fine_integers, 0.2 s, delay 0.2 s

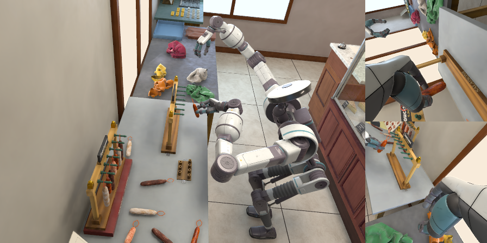R 655 -605 344, 1 0 -100, 77 64 1, 37, tips 22 29 153, 30 87 155, 6 86 154. L 661 -70 209, 92 17 -36, -17 98 2, 6, tips 21 -41 153, 23 -78 154, 9 -56 79. Base. Camera 758 1468 1332, 0 -78 -62, -100 -6 8
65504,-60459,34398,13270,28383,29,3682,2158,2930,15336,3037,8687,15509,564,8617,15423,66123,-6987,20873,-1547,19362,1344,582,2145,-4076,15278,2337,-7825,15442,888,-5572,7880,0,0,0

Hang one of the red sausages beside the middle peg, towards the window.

65522,-60447,34354,13269,28388,38,3684,2176,2937,15338,3034,8692,15507,567,8623,15419,68353,-12373,19174,-358,16683,336,0,2248,-5066,14989,2431,-6862,15162,888,-5493,7948,-5,1,1
